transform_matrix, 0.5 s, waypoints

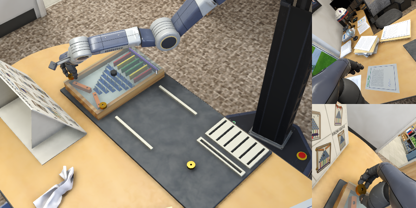R 477 -655 70, -1 0 -100, -28 -96 1, 15, tips 8 32 123, 26 62 125, 6 62 124, -10 43 56, -22 42 51. L 370 334 413, 0 0 -100, -100 0 0, 96, tips 15 12 123, 21 -106 124, 4 -106 125, -13 -107 122, -28 -104 102. Base. Camera 1179 297 1189, -52 -40 -76, -58 82 -4
right matrix: 0.959 -0.283 -0.006 0.477 -0.283 -0.959 -0.005 -0.655 -0.004 0.006 -1.000 0.070; gripper: 0.015; thumb: 0.008 0.032 0.123; index: 0.026 0.062 0.125; middle: 0.006 0.062 0.124; ring: -0.010 0.043 0.056; little: -0.022 0.042 0.051
left matrix: 0.001 -1.000 -0.003 0.370 -1.000 -0.001 -0.002 0.334 0.002 0.003 -1.000 0.413; gripper: 0.096; thumb: 0.015 0.012 0.123; index: 0.021 -0.106 0.124; middle: 0.004 -0.106 0.125; ring: -0.013 -0.107 0.122; little: -0.028 -0.104 0.102
base: 0.000 0.000 0.000

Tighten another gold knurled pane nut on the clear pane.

right matrix: 0.944 -0.331 -0.001 0.482 -0.331 -0.944 0.003 -0.656 -0.002 -0.002 -1.000 0.070; gripper: 0.024; thumb: 0.008 0.027 0.123; index: 0.027 0.068 0.125; middle: 0.006 0.066 0.125; ring: -0.010 0.043 0.055; little: -0.021 0.042 0.051
left matrix: 0.001 -1.000 -0.003 0.371 -1.000 -0.001 -0.001 0.334 0.001 0.003 -1.000 0.413
